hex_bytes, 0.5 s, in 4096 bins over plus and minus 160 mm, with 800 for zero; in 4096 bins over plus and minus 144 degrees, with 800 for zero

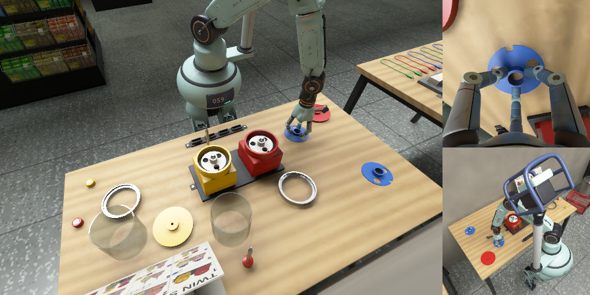R 322 697 691, 0 100 0, -45 0 -89, 31, tips 0 -24 146, 20 12 146, -21 11 146. Base. Camera 718, -2 76 65, 100 3 0

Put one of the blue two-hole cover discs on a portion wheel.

7FC8116B1801807807E27800800800800800800800800800800800800
